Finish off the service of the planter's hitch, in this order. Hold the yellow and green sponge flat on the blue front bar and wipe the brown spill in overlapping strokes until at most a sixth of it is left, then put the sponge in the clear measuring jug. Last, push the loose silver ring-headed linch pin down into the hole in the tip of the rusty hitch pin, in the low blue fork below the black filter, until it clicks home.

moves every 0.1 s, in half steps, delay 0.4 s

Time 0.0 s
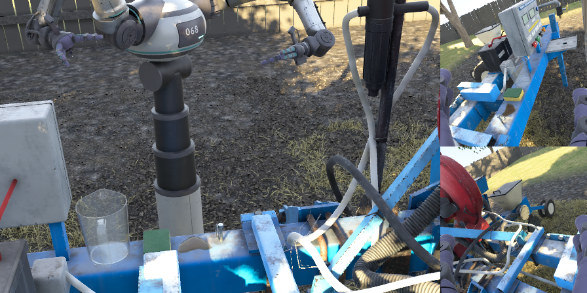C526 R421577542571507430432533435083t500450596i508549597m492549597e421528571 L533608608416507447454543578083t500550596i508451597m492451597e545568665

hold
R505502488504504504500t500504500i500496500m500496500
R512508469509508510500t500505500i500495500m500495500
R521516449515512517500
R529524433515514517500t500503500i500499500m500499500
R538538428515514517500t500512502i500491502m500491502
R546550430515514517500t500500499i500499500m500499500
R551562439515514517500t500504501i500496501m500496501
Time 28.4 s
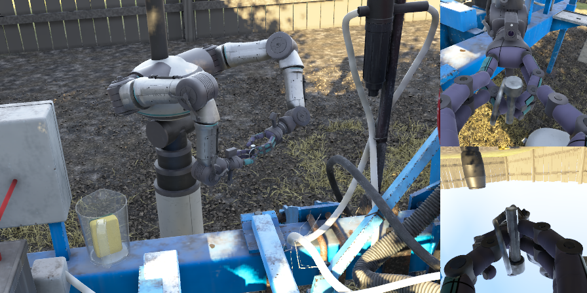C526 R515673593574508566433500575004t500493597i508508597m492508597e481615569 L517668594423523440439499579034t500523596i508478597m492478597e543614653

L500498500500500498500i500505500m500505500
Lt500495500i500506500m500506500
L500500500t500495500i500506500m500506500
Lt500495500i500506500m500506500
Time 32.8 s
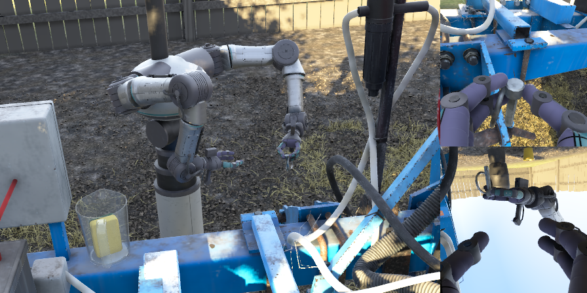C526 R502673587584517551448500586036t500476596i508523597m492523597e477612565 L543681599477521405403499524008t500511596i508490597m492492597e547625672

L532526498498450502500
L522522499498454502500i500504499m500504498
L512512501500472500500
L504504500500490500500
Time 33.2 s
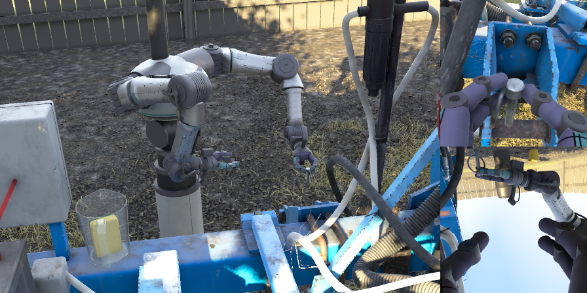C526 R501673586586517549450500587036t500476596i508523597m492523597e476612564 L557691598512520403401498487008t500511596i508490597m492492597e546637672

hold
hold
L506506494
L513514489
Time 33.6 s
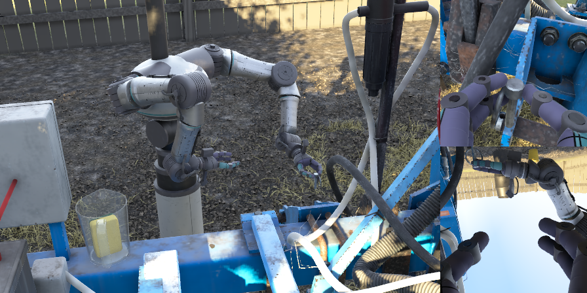C526 R501673586586517549450500587036t500476596i508523597m492523597e476612564 L561695598536520409407497463008t500511596i508490597m492492597e545643672

L515522483498500498500
L515524479
L513524475
L511524475498500500500
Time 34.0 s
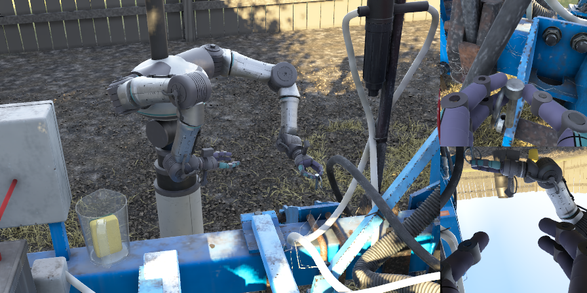C526 R501673586586517549450500587036t500476596i508523597m492523597e476612564 L562696598537519409408497462008t500511596i508490597m492492597e545644671

L507522478
L505520484498500498500
L503516490
L500512494
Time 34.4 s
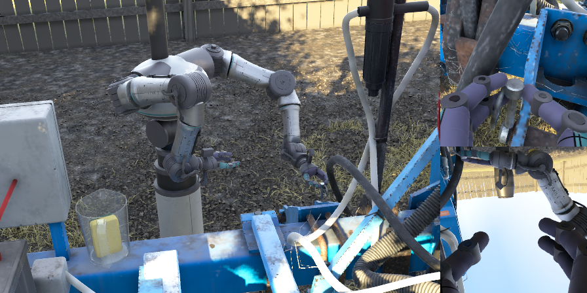C526 R501673586586517549450500587036t500476596i508523597m492523597e476612564 L566701592537518409408497462008t500511596i508490597m492492597e543648665

L500506498
hold
L500500500
hold
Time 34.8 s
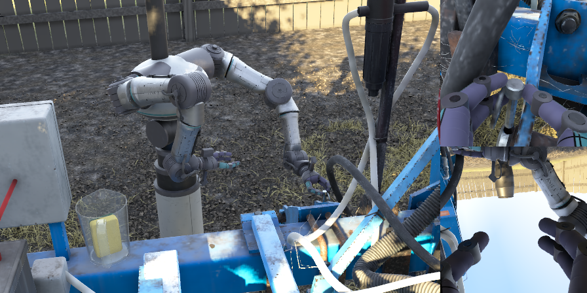C526 R501673586586517549450500587036t500476596i508523597m492523597e476612564 L567705589537517409407498462008t500511596i508490597m492492597e540653660

hold
L500504500
L500510500
L500510500
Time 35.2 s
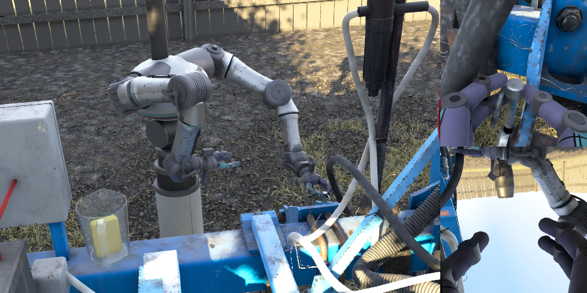C526 R501673586586517549450500587036t500476596i508523597m492523597e476612564 L567706589537517409407498462008t500511596i508490597m492492597e539654659

L500508500
L500510500
L500510500
hold
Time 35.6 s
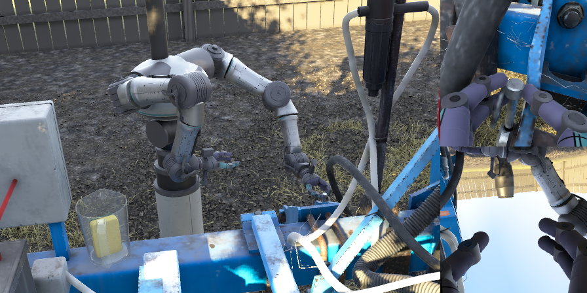C526 R501673586586517549450500587036t500476596i508523597m492523597e476612564 L567707589537517409407498462008t500511596i508490597m492492597e538655658

hold
hold
Lt500497499i500502499m500502499
Lt500499500i500501500m500501500
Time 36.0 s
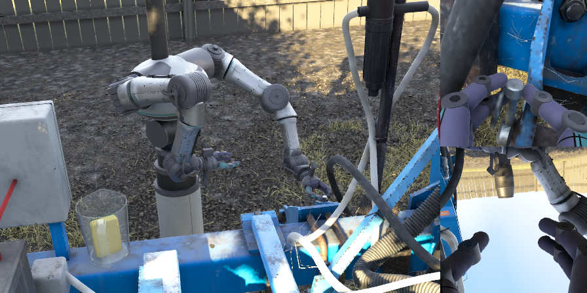C526 R501673586586517549450500587036t500476596i508523597m492523597e476612564 L567709589537517409407498462008t500511596i508490597m492492597e537657657

Lt500501500i500499500m500499500
Lt500501500
Lt500501500i500499500m500499500
Lt500501500i500498500m500498500
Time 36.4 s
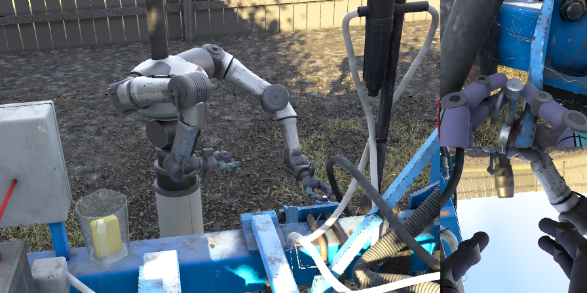C526 R501673586586517549450500587036t500476596i508523597m492523597e476612564 L567709589537517409407498462009t500511596i508490597m492492597e537657657

Lt500505500i500495500m500495500
Lt500507500i500493500m500491500
Li500494499
Lt500503500
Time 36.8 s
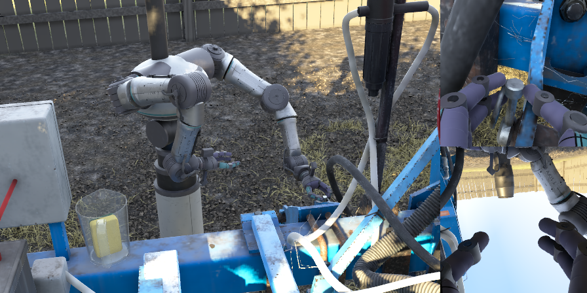C526 R501673586586517549450500587036t500476596i508523597m492523597e476612564 L567709589537517409407498462012t500513596i508489598m492491597e537657657

hold
hold
hold
hold
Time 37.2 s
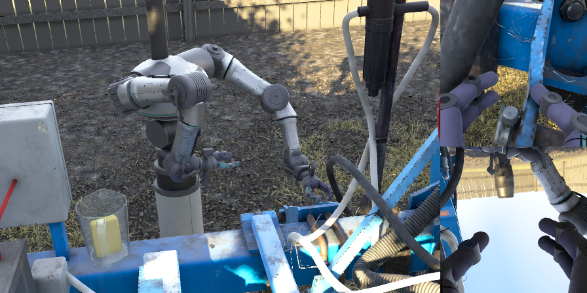C526 R501673586586517549450500587036t500476596i508523597m492523597e476612564 L567709589537517409407498462024t500519596i508483597m492483597e537657657

L496496500
L490492497i500498501
L482494493
L480502491
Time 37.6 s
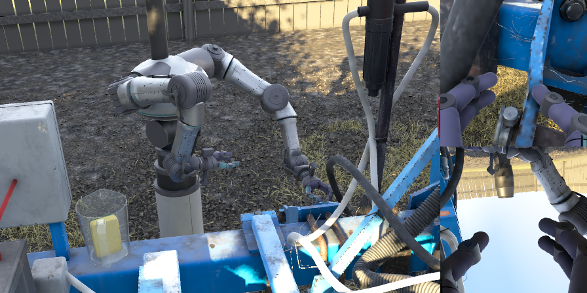C526 R501673586586517549450500587036t500476596i508523597m492523597e476612564 L567709589537517409407498462026t500519596i508483596m492482597e537657657

L484514493i500501500
L490522497
L496518500
L498510500
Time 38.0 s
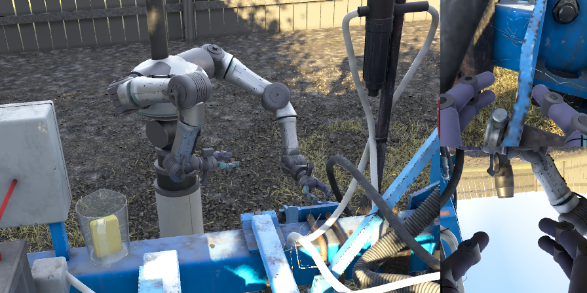C526 R501673586585517549450500587036t500476596i508523597m492523597e476612564 L564709588537517409407498462027t500519596i508481597m492482597e538656658

L500508500
L498510500
L498512502
L498512504
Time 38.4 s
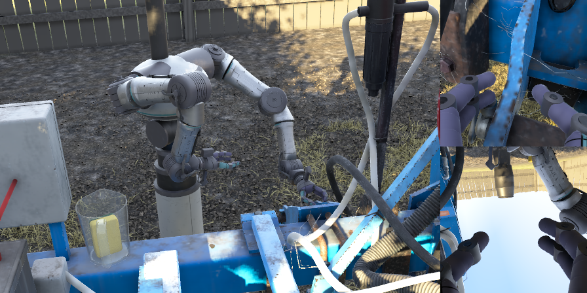C526 R501673586586517549450500587036t500476596i508523597m492523597e476612564 L563712587537516409407498462026t500519596i508482597m492482597e535659656

L498514504
L498516504m500499500
L498518504
L496520504
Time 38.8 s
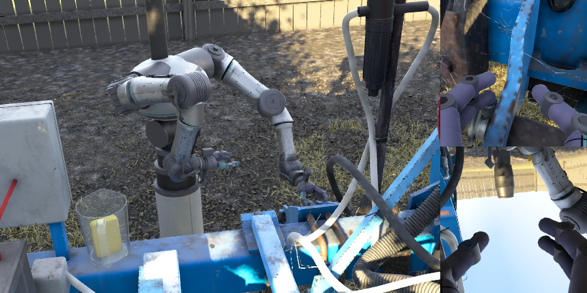C526 R501673586586517549450500587036t500476596i508523597m492523597e476612564 L563712587537515408407499462026t500519596i508482597m492482597e534660655

L496520504
Lm500497501
hold
Lm500496502
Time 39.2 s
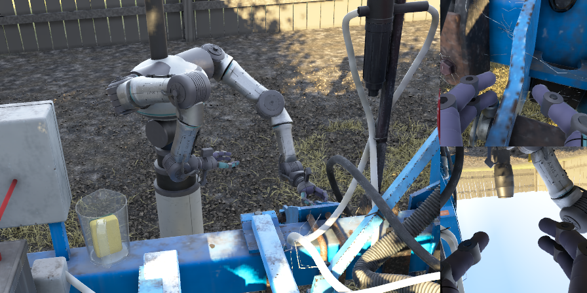C526 R501673587586517549450500587036t500476596i508523597m492523597e477612564 L563713587538514408408500462025t500519596i508482597m492483596e534661654

L496518504t500501500i500499500m500494502
L498506502t500505500i500495500m500490502
L500494502t500508500i500492500m500485501
L500482504t500508500i500491500m500482500
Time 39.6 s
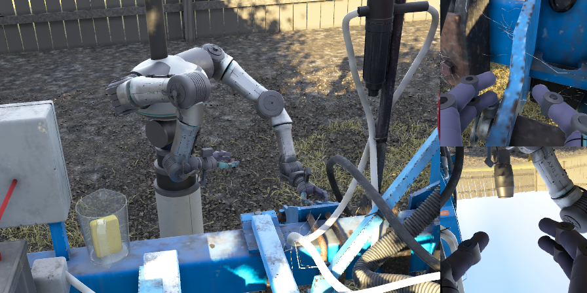C526 R500673587586517549450500587036t500476596i508523597m492523597e477612564 L563713587538514408408500462025t500519596i508482597m492484596e533661654

L499472510m500482499
L497468522502506500500m500496499
L494468536504512500500m500504500
L491468554506516500500
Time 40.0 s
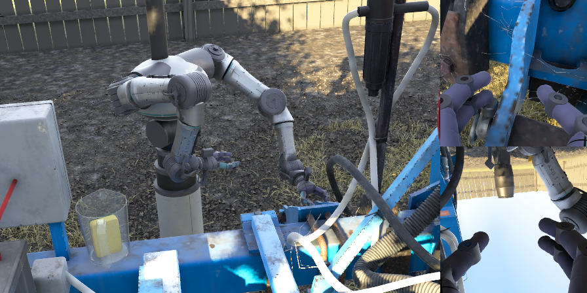C526 R501673586586517549450500587036t500476596i508523597m492523597e476612564 L563712587537517409407499462037t500524596i508477597m492476597e535659655

L489468566508516502500
L489472564508516502500
L489480552506516500500
L494490530504512500500
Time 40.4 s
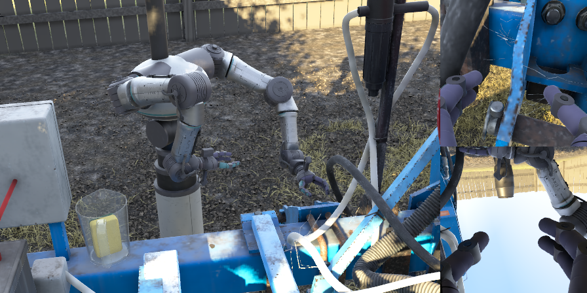C526 R501673586585517549450500587036t500476596i508523597m492523597e476612564 L562705593532519407405499467046t500528596i508472597m492469597e540652662

hold
hold
hold
hold
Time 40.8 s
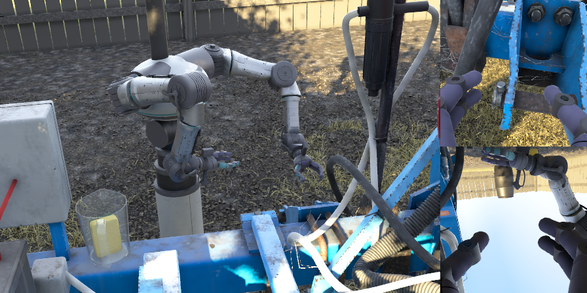C526 R501673586586517549450500587036t500476596i508523597m492523597e476612564 L560700605521524405402500478045t500528596i508472597m492471597e545643674

hold
hold
hold
hold
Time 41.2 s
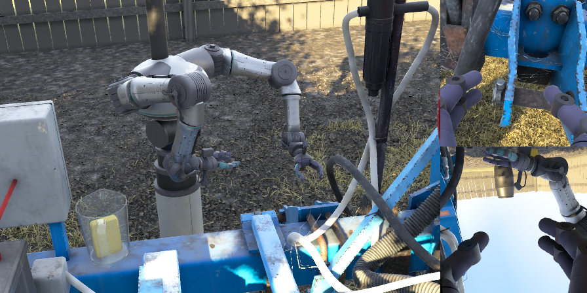C526 R501673586586517549450500587036t500476596i508523597m492523597e476612564 L560700606520524405402500479045t500528596i508472597m492472597e545642675

hold
hold
hold
hold
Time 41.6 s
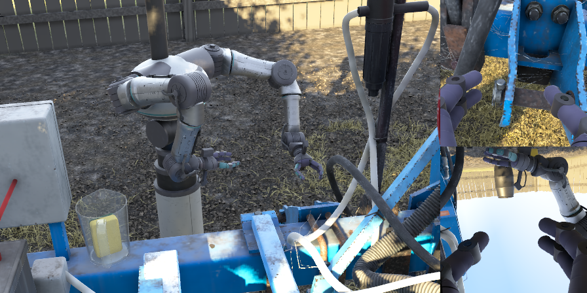C526 R501673586586517549450500587036t500476596i508523597m492523597e476612564 L560700605520524405402500479045t500528596i508472597m492472597e545642675

hold
hold
hold
hold
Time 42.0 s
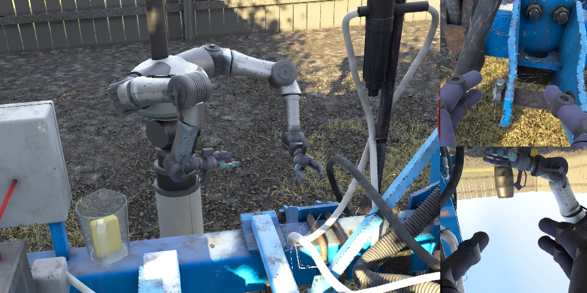C526 R501673586586517549450500587036t500476596i508523597m492523597e476612564 L560700605520524405402500479045t500528596i508472597m492472597e545642675

hold
hold
hold
hold
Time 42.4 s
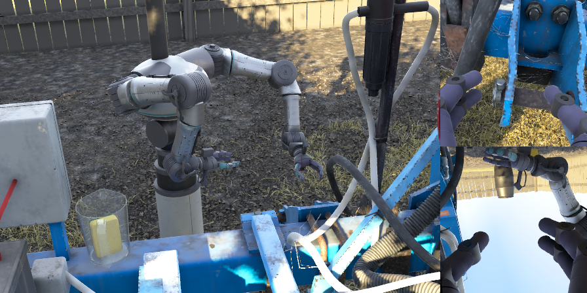C526 R501673586586517549450500587036t500476596i508523597m492523597e476612564 L560700605520524405402500479045t500528596i508472597m492472597e545642675

done
